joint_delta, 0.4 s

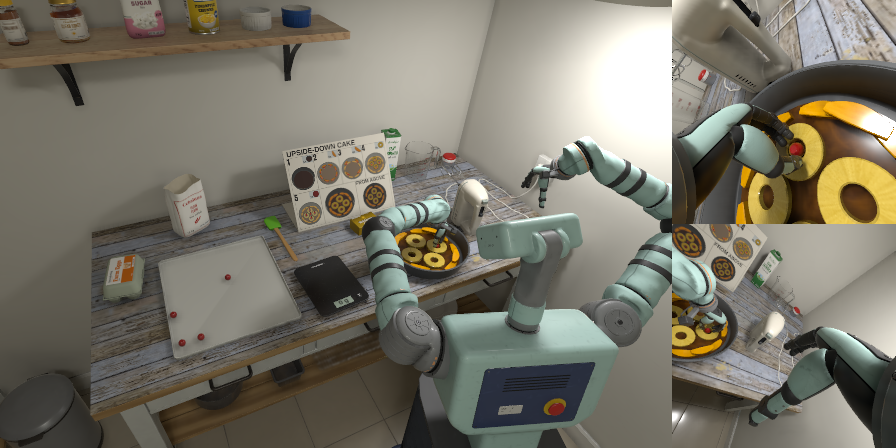R joints 137 81 -76 109 -118 113 -158, 470 -200 342, 0 0 -100, 100 0 0, 81, tips 13 -10 103, 18 89 104, 3 90 105. L joints 110 32 -93 69 110 -57 38, 630 -29 30, -10 8 -99, -77 63 13, 23, tips 13 -22 104, 20 -58 105, 6 -57 105. Torso joints 166. Base. Camera -413 461 964, 78 -9 -62, -9 -100 4

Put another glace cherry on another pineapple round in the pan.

L510506506503512486500503t500502500i500499500m500499500 B500500500
